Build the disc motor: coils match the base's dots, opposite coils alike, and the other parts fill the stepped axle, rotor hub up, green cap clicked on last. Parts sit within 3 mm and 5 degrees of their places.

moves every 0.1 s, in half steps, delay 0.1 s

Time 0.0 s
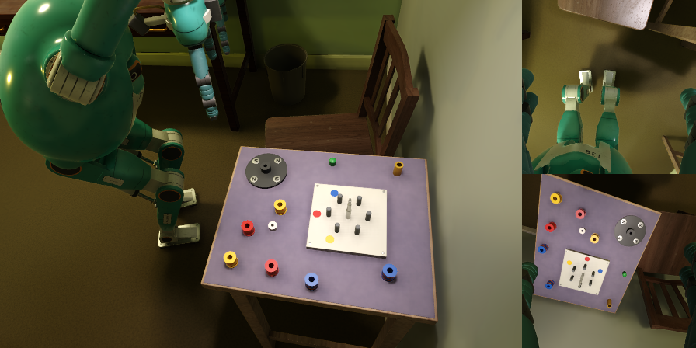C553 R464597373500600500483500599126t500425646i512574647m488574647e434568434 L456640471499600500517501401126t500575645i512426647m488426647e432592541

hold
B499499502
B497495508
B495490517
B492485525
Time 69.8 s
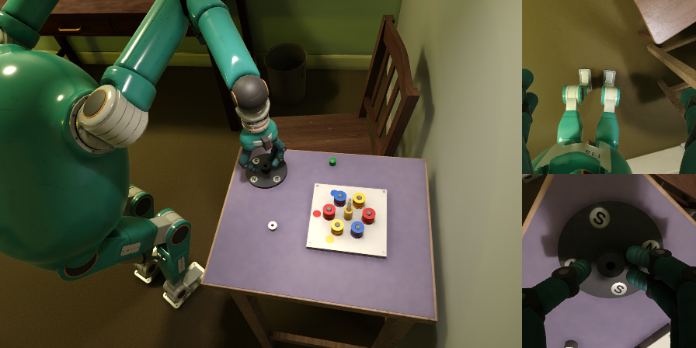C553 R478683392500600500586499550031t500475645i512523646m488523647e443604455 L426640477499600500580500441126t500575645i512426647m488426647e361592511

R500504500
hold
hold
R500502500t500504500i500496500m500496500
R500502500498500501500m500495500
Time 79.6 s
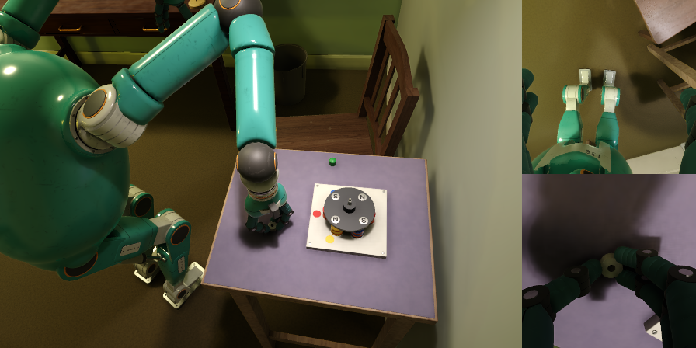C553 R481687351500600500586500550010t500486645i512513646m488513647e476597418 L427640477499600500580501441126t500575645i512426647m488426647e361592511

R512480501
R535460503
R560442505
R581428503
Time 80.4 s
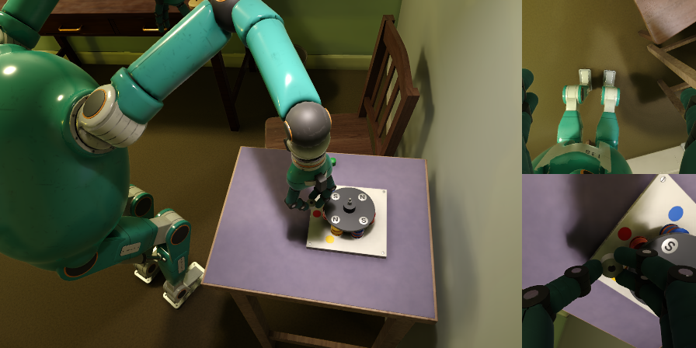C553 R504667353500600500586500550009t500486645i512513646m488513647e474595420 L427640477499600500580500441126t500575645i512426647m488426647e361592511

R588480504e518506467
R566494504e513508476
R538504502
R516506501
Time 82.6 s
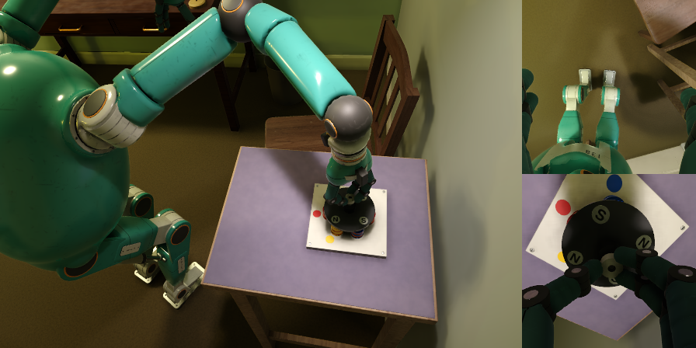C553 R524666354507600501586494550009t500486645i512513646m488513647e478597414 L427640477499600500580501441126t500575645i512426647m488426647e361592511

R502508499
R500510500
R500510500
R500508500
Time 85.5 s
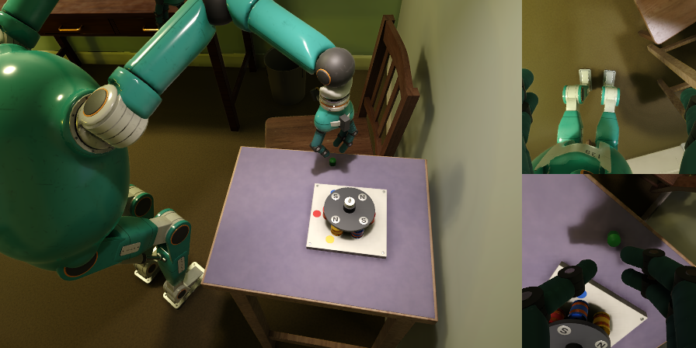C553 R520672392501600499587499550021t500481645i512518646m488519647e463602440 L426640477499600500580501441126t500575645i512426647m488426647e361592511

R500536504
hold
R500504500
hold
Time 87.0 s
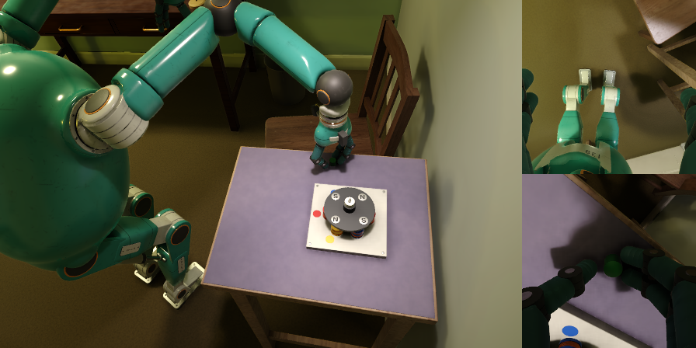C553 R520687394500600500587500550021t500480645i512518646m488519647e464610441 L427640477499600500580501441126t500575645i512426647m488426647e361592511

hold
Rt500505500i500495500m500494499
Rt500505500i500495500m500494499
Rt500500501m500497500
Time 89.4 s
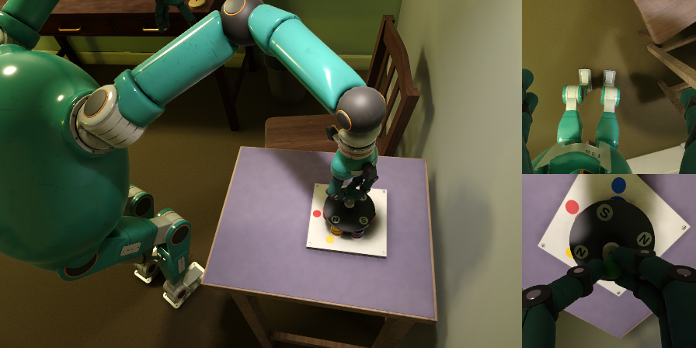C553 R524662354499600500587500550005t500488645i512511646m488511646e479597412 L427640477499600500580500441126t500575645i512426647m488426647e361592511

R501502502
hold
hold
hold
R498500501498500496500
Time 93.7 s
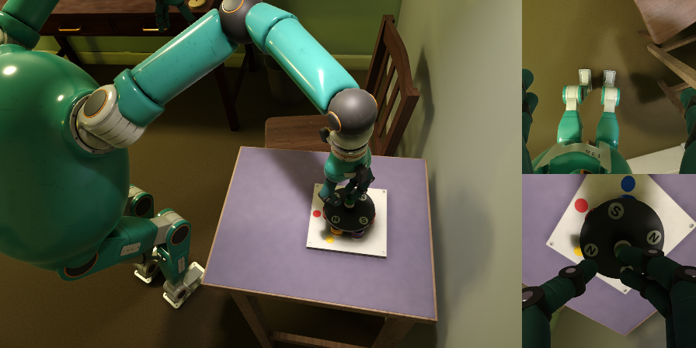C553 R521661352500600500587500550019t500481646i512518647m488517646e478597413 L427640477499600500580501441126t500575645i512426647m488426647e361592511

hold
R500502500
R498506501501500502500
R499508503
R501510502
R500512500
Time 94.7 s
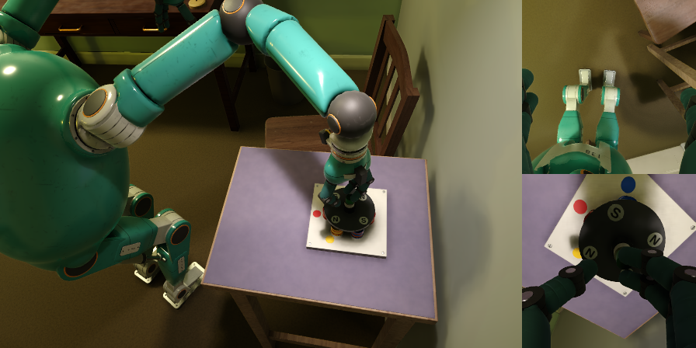C553 R521663352500600500587500550018t500481646i512516646m488516645e478597413 L426640477499600500580500441126t500575645i512426647m488426647e361592511

R497526499i500503502m500504503
R497530499i500504502
R497532499m500505504
R497534499i500505503
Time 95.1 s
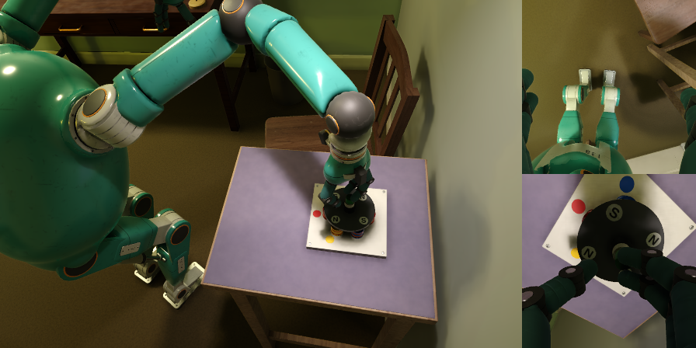C553 R521663352502600500586498550017t500481646i512515645m488515644e478598413 L426640477499600500580500441126t500575645i512426647m488426647e361592511

Ri500506504m500506505
R504504498500500500500m500507505
Ri500507505m500508506
Ri500506503
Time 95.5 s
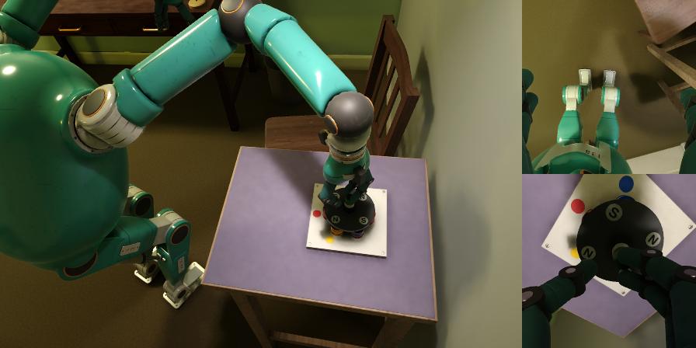C553 R521663352502600500586498550017t500481646i512515645m488515645e478597413 L426640477499600500580500441126t500575645i512426647m488426647e361592511

Ri500507503m500499499
Ri500507502m500496497
Ri500501500
R500498500499500503500i500499499m500497498
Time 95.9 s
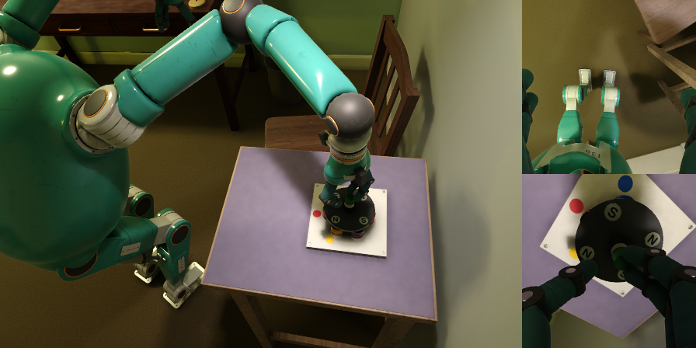C553 R522663352503600500586498550023t500481646i512521649m488521649e478597413 L426640477499600500580500441126t500575645i512426647m488426647e361592511

R500496500498500505500i500497499
R502494499498502505500i500497498
R502494499i500497499
R504492503i500497499
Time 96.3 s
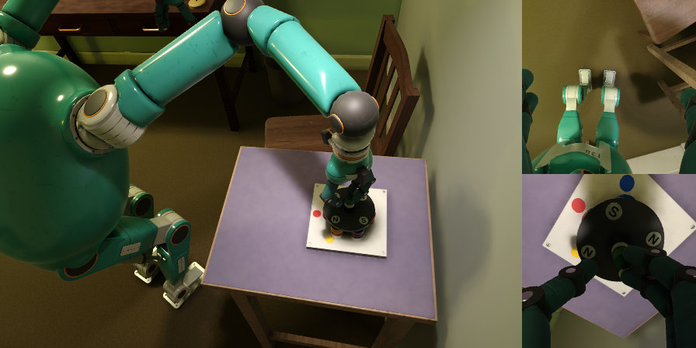C553 R522663352500600499587501550021t500481646i512520648m488518647e479598413 L427640477499600500580501441126t500575645i512426647m488426647e361592511

R506494504i500497499
R510498506
R510504506
R509510505i500501500
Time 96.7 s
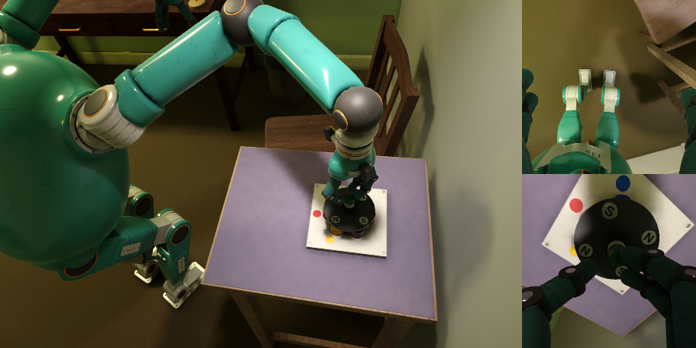C553 R523662353499600499587501550020t500481646i512518647m488518647e479598413 L426640477499600500580500441126t500575645i512426647m488426647e361592511

R505518502i500501500
R500522500
R500518500
R500512500
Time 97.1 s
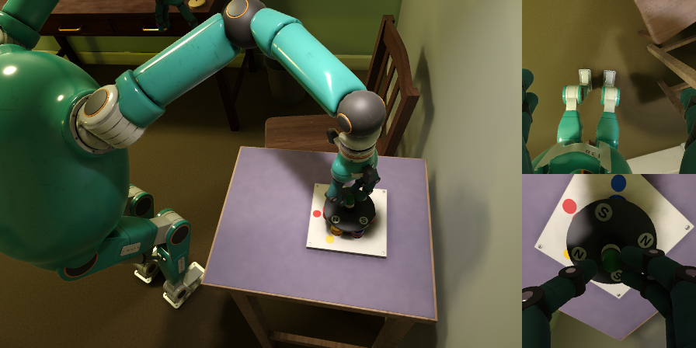C553 R524664354499600499587501550020t500481646i512518647m488518647e479600413 L427640477499600500580501441126t500575645i512426647m488426647e361592511

hold
hold
hold
Rt500506500i500495500m500495500
hold
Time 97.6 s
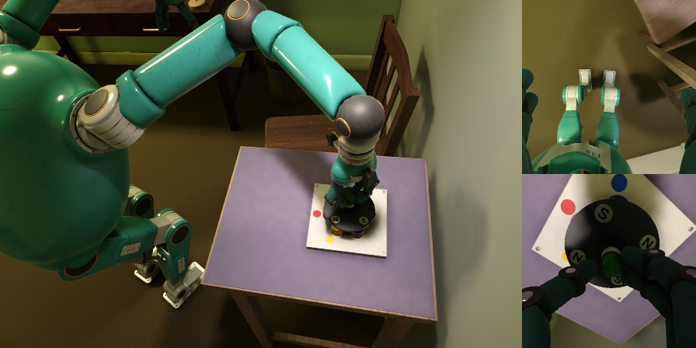C553 R524667353499600499587501550020t500481646i512518647m488518647e480600413 L427640477499600500580501441126t500575645i512426647m488426647e361592511

Ri500495500m500495500
Rt500506500i500495500m500495500
Rt500506500i500495500m500495500
Rt500501500i500499500m500495500
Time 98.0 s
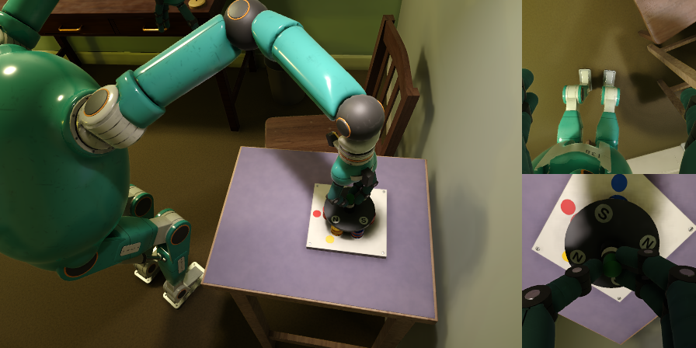C553 R524667354499600499587501550009t500487646i512514647m488513647e480600413 L427640477499600500580501441126t500575645i512426647m488426647e361592511

Rt500503499i500498499m500499500
Rt500506497i500495498m500497498
Rt500510496i500493497m500495497
Rt500509496
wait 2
R500496500m500496499
hold
R501496502
Rt500509496i500493497m500495498
Rt500510496i500492498m500494498
Rt500511495i500491497m500493497
Rt500508497i500494498m500495498
R500498500t500503499i500498499m500499499
R500500500t500499500i500501500m500501500
Rt500498500i500503500m500503500
Rt500497499i500504499m500504500
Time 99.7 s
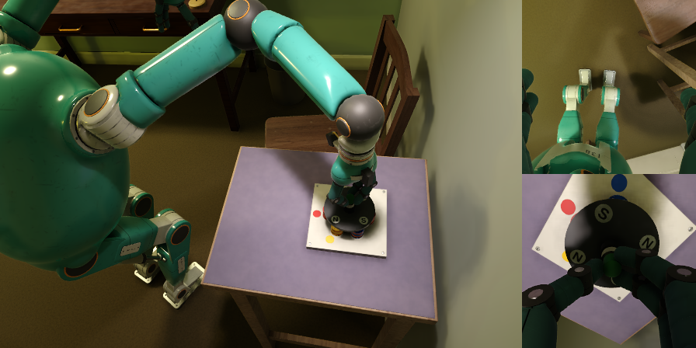C553 R524666354500600499587501550008t500487646i512513647m488511646e480600413 L427640477499600500580501441126t500575645i512426647m488426647e361592511

Rt500496499i500505499m500505500
R500498500t500487499i500512500m500512500
R500488500t500481500i500519500m500519500
R496472500t500478500i500521500m500522500
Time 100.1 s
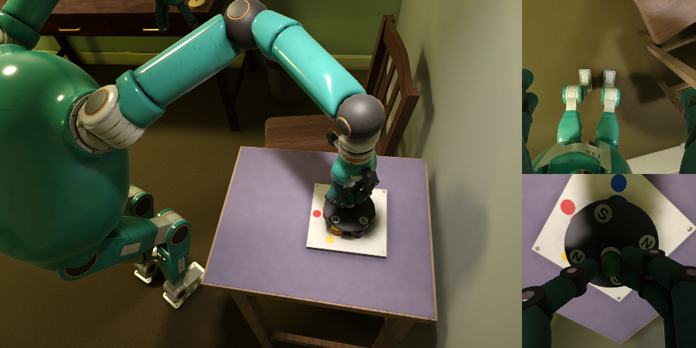C553 R524666354499600499587501550023t500479645i512521647m488518646e480600413 L427640477499600500580501441126t500575645i512426647m488426647e361592511

R477448507t500485500i500514500
R457430516502500499500
R447422519
R448424516e466456525
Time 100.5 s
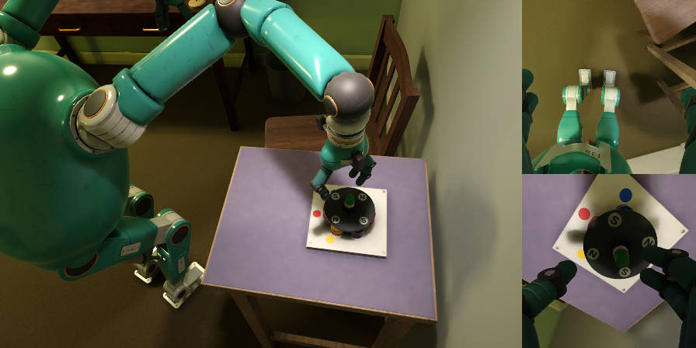C553 R518654356500600500587500550058t500461646i512537647m488537646e476595416 L427640477499600500580501441126t500575645i512426647m488426647e361592511

R467442509
R488464503
R500484500
R502498499500498500500
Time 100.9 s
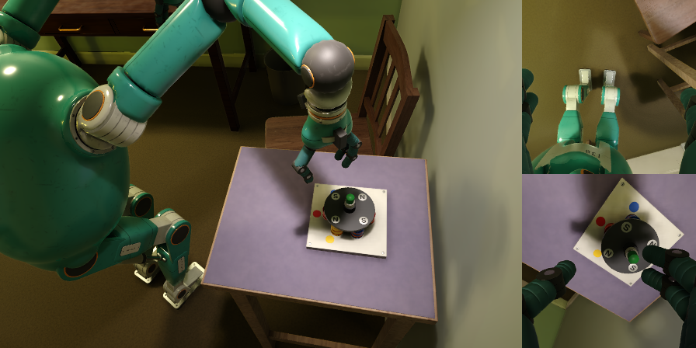C553 R512643357500600500587500550059t500461646i512537647m488538646e471589419 L426640477499600500580501441126t500575645i512426647m488426647e361592511

R500504500
R500506500
hold
hold
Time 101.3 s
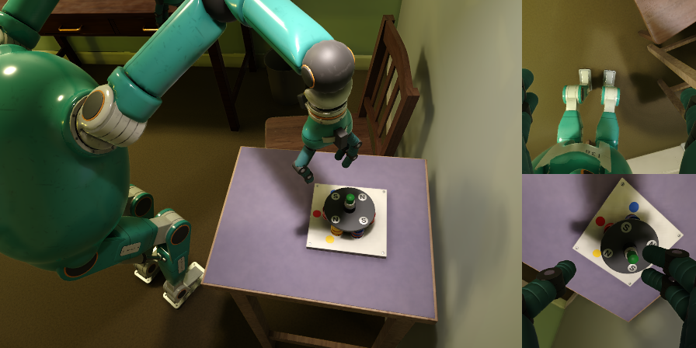C553 R512643357500600500586500550059t500461646i512537647m488538646e471589419 L426640477499600500580501441126t500575645i512426647m488426647e361592511

hold
hold
hold
hold
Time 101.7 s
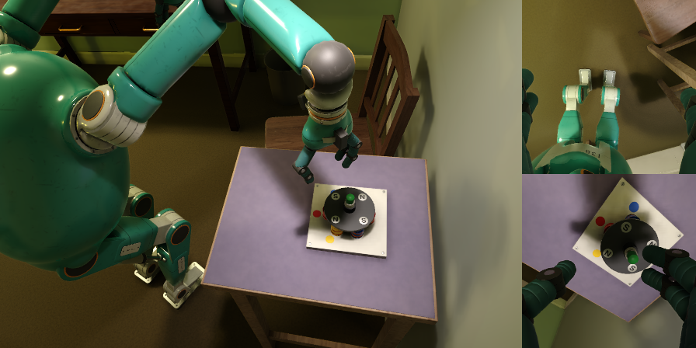C553 R512644357500600500586500550059t500461646i512537647m488538646e471589419 L427640477499600500580501441126t500575645i512426647m488426647e361592511

hold
hold
hold
hold
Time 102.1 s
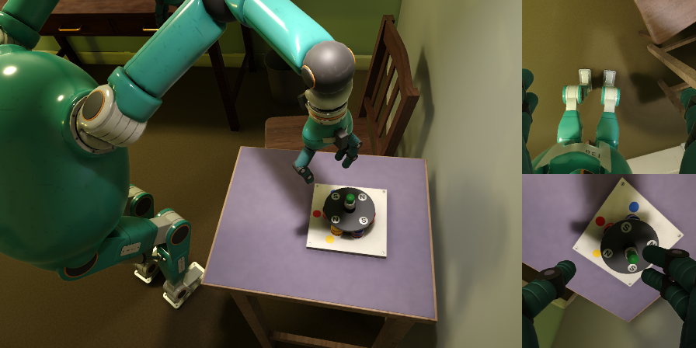C553 R512644357500600500586500550059t500461646i512537647m488538646e471589419 L427640477499600500580501441126t500575645i512426647m488426647e361592511

done
